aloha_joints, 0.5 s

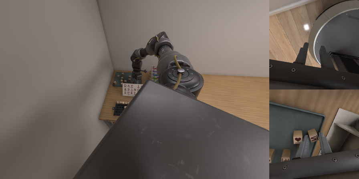R joints 77 66 -121 71 -51 21 42, 395 -580 885, -10 23 -97, -83 52 21, 26. L joints 7 11 -119 30 -1 -17 119, 73 254 480, 0 0 -100, 0 -100 0, 30. Torso joints 884. Base. Head -58 53. Camera 90 -63 1572, 32 -51 -80, -85 -53 0
[0.121, 0.195, -2.081, 0.523, -0.018, -0.295, 2.075, 0.27, 1.348, 1.150, -2.110, 1.243, -0.897, 0.375, 0.733, 0.23, 0.884, 0.000, 0.000, 0.000, -1.010, 0.919]

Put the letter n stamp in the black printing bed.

[0.122, 0.195, -2.081, 0.523, -0.018, -0.295, 2.075, 0.27, 1.341, 1.146, -2.109, 1.237, -0.891, 0.376, 0.733, 0.23, 0.884, 0.000, 0.000, 0.000, -1.010, 0.919]
